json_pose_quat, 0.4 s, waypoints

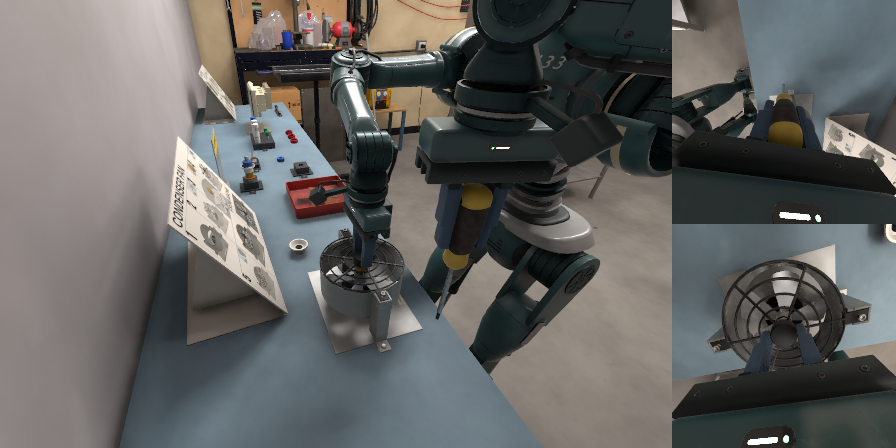R 432 61 125, 1 0 -100, -2 -100 0, 34. L 411 270 312, 0 0 -100, 96 -28 0, 29. Base. Camera 623 484 508, -26 -79 -56, -95 31 0
{"right": {"position": [0.432, 0.061, 0.125], "rotation": [0.001, 1.000, -0.008, 0.007], "gripper": 0.034}, "left": {"position": [0.411, 0.270, 0.312], "rotation": [0.002, -0.799, -0.601, 0.000], "gripper": 0.029}, "base": [0.000, 0.000, 0.000]}

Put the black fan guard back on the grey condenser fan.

{"right": {"position": [0.432, 0.061, 0.124], "rotation": [0.002, 1.000, -0.004, 0.006], "gripper": 0.050}, "left": {"position": [0.413, 0.259, 0.312], "rotation": [0.002, -0.796, -0.605, 0.000], "gripper": 0.000}, "base": [0.000, 0.000, 0.001]}
